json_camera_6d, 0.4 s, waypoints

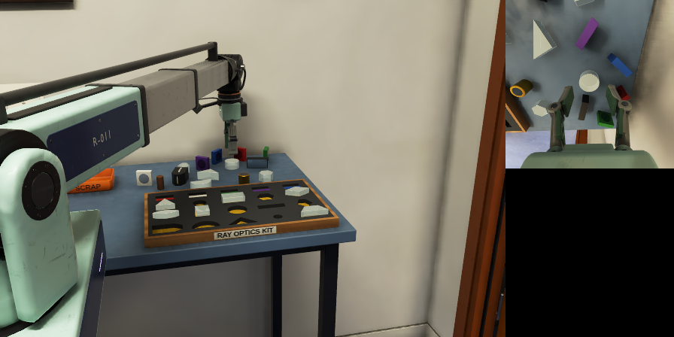R -62 -62 1403, 2 94 33, -20 -32 93, 56. Base. Camera 462, -2 -94 -33
{"arm": {"position": [-0.062, -0.062, 1.403], "rotation": [-0.980, 0.084, -0.183, -0.200, -0.321, 0.926], "gripper": 0.056}, "base": [0.000, 0.000, 0.000]}

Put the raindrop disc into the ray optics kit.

{"arm": {"position": [-0.062, -0.027, 1.414], "rotation": [-0.979, 0.083, -0.184, -0.201, -0.320, 0.926], "gripper": 0.056}, "base": [0.000, 0.000, 0.000]}
